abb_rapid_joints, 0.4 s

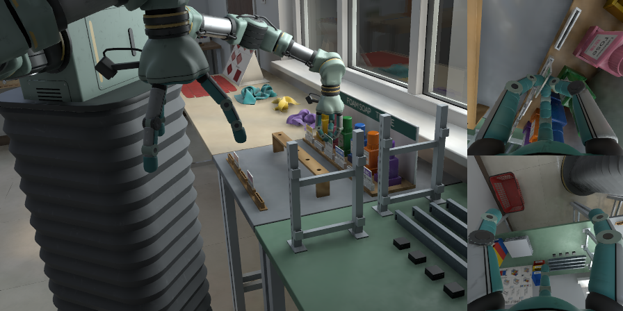R joints 98 55 -79 113 -126 131 101, 437 -284 400, 0 0 -100, 0 100 0, 142, tips 0 -82 147, 71 41 147, -71 41 147. L joints 56 69 -83 57 -107 75 61, 403 631 71, -3 -1 -100, -10 99 -1, 0, tips 0 7 146, 8 -5 147, -6 -2 146. Torso joints 492. Base. Camera 792 -807 620, -43 82 -37, 90 43 -9
T_ROB_R: MoveAbsJ [98.4,55.3,-79.4,112.6,-126.4,131.2,101.4], vmax, fine, tool0;
T_ROB_R: g_MoveTo 142.1;
T_ROB_R: Set_thumb [0.0,-81.8,146.7];
T_ROB_R: Set_index [70.7,40.8,146.7];
T_ROB_R: Set_middle [-70.7,40.8,146.7];
T_ROB_L: MoveAbsJ [55.5,68.8,-83.1,57.1,-107.2,75.4,61.3], vmax, fine, tool0;
T_ROB_L: g_MoveTo 0.0;
T_ROB_L: Set_thumb [0.0,7.1,146.2];
T_ROB_L: Set_index [8.4,-5.4,147.3];
T_ROB_L: Set_middle [-6.5,-2.5,145.8];
Set_torso [492.0];
Set_base [0.0,0.0,0.0];

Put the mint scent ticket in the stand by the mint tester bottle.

T_ROB_L: MoveAbsJ [54.0,66.8,-82.7,53.7,-106.1,73.8,60.2], vmax, fine, tool0;
T_ROB_L: Set_thumb [0.0,-3.0,140.9];
T_ROB_L: Set_index [-5.8,5.4,138.3];
T_ROB_L: Set_middle [6.5,4.1,138.0];
Set_base [0.0,-0.1,0.0];
